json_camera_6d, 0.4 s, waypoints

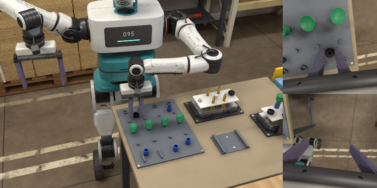R -362 -41 1198, -1 77 64, -99 10 -14, 128. L -24 90 1424, -1 77 64, -97 13 -18, 29. Base. Camera 991, 1 -77 -64
{"right": {"position": [-0.362, -0.041, 1.198], "rotation": [0.168, 0.630, -0.758, -0.986, 0.098, -0.136], "gripper": 0.128}, "left": {"position": [-0.024, 0.090, 1.424], "rotation": [0.225, 0.622, -0.750, -0.974, 0.133, -0.182], "gripper": 0.029}, "base": [0.000, 0.000, 0.000]}

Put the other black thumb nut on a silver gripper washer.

{"right": {"position": [-0.362, -0.041, 1.198], "rotation": [0.168, 0.630, -0.758, -0.986, 0.098, -0.136], "gripper": 0.128}, "left": {"position": [0.090, 0.047, 1.411], "rotation": [0.645, 0.493, -0.584, -0.764, 0.407, -0.501], "gripper": 0.001}, "base": [0.000, 0.000, 0.000]}
